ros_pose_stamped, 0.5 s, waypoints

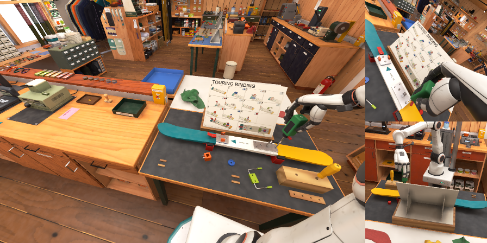R 601 -151 261, -1 -3 -100, 82 57 -2, 35, tips 28 38 177, 34 95 179, 8 93 177, -15 61 79, -31 59 73. Base. Camera 18 185 700, 66 25 -70, 36 -93 0
pose: {position: {x: 0.6007, y: -0.1508, z: 0.2608}, orientation: {x: 0.465, y: 0.885, z: -0.013, w: 0.002}}
gripper: {position: 0.0348}
thumb: {thumb_x: 0.0283, thumb_y: 0.0381, thumb_z: 0.1769}
index: {index_x: 0.0335, index_y: 0.0955, index_z: 0.1788}
middle: {middle_x: 0.0084, middle_y: 0.0930, middle_z: 0.1773}
ring: {ring_x: -0.0147, ring_y: 0.0610, ring_z: 0.0793}
little: {little_x: -0.0312, little_y: 0.0594, little_z: 0.0725}
base: {forward: 0.0000, left: 0.0000, turn_left: 0.000}

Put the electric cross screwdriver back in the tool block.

pose: {position: {x: 0.6007, y: -0.1506, z: 0.2610}, orientation: {x: 0.465, y: 0.885, z: -0.013, w: 0.002}}
gripper: {position: 0.0194}
thumb: {thumb_x: 0.0307, thumb_y: 0.0791, thumb_z: 0.1619}
index: {index_x: 0.0304, index_y: 0.0723, index_z: 0.1717}
middle: {middle_x: 0.0083, middle_y: 0.0747, middle_z: 0.1702}
ring: {ring_x: -0.0150, ring_y: 0.0616, ring_z: 0.0789}
little: {little_x: -0.0305, little_y: 0.0593, little_z: 0.0726}
base: {forward: 0.0001, left: -0.0001, turn_left: 0.000}
